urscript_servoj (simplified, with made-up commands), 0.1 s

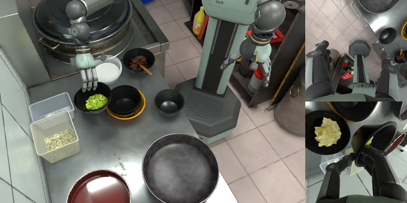R joints 61 61 -39 71 -75 -6 33, 684 -470 184, 53 26 -81, 41 75 51, 0, tips 0 -9 144, 23 10 147, 0 7 146, -23 10 147. L joints 145 11 -134 85 -68 55 -116, 558 122 388, 0 0 -100, 0 -100 0, 126, tips 0 76 145, 23 -74 147, 0 -74 147, -23 -74 147. Torso joints 716. Camera 1235 44 1067, -54 -21 -82, -36 93 0
right: servoj([1.0612, 1.0647, -0.6891, 1.2373, -1.3012, -0.1086, 0.5810])
right: rq_move(255)
right: set_thumb([0.000, -0.009, 0.144])
right: set_index([0.023, 0.010, 0.147])
right: set_middle([0.000, 0.007, 0.146])
right: set_ring([-0.023, 0.010, 0.147])
left: servoj([2.5311, 0.1943, -2.3350, 1.4869, -1.1826, 0.9681, -2.0320])
left: rq_move(0)
left: set_thumb([0.000, 0.076, 0.145])
left: set_index([0.023, -0.074, 0.147])
left: set_middle([0.000, -0.074, 0.147])
left: set_ring([-0.023, -0.074, 0.147])
set_torso([0.716])

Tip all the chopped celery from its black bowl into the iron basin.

right: servoj([1.0602, 1.0654, -0.6883, 1.2379, -1.3005, -0.1074, 0.5814])
right: set_thumb([0.000, 0.004, 0.138])
right: set_index([0.023, 0.001, 0.143])
right: set_middle([0.000, 0.001, 0.143])
right: set_ring([-0.023, 0.001, 0.143])
